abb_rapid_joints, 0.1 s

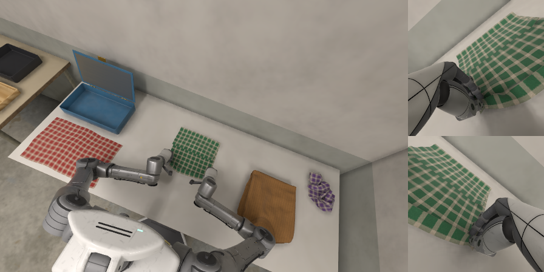R joints 31 47 -69 126 7 -82 83, 519 -155 824, 1 0 -100, 100 0 1, 0, tips 18 49 131, 24 62 135, 6 60 134, -11 57 131. L joints 28 35 -64 123 3 -89 76, 519 102 823, 2 0 -100, -100 0 -2, 0, tips 18 -48 132, 25 -62 135, 6 -60 134, -11 -58 132. Torso joints 755. Base. Camera 142 -114 1982, 48 6 -87, 36 -92 14
T_ROB_R: MoveAbsJ [31.3,47.2,-68.6,126.0,7.1,-82.3,82.6], vmax, fine, tool0;
T_ROB_R: g_MoveTo 0.0;
T_ROB_R: Set_thumb [18.5,48.8,131.4];
T_ROB_R: Set_index [24.2,62.1,134.8];
T_ROB_R: Set_middle [6.5,59.9,133.8];
T_ROB_R: Set_ring [-11.2,57.3,131.4];
T_ROB_L: MoveAbsJ [28.2,35.4,-63.9,122.6,3.2,-89.2,76.3], vmax, fine, tool0;
T_ROB_L: g_MoveTo 0.0;
T_ROB_L: Set_thumb [18.4,-48.3,131.6];
T_ROB_L: Set_index [25.0,-62.2,135.0];
T_ROB_L: Set_middle [6.0,-59.7,134.0];
T_ROB_L: Set_ring [-11.5,-57.5,131.5];
Set_torso [755.1];
Set_base [0.0,0.0,0.0];

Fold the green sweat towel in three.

T_ROB_R: MoveAbsJ [32.2,47.3,-68.0,126.4,8.4,-82.9,82.2], vmax, fine, tool0;
T_ROB_R: Set_thumb [18.4,58.0,127.4];
T_ROB_R: Set_index [23.1,52.4,131.2];
T_ROB_R: Set_middle [6.3,56.7,132.5];
T_ROB_R: Set_ring [-11.2,57.4,131.4];
T_ROB_L: MoveAbsJ [29.1,35.6,-63.4,123.0,4.3,-89.9,76.1], vmax, fine, tool0;
T_ROB_L: g_MoveTo 0.6;
T_ROB_L: Set_thumb [18.4,-59.2,127.1];
T_ROB_L: Set_index [23.1,-52.5,131.7];
T_ROB_L: Set_middle [6.0,-55.7,133.0];
T_ROB_L: Set_ring [-11.5,-57.1,131.5];
Set_base [-0.1,0.0,0.0];
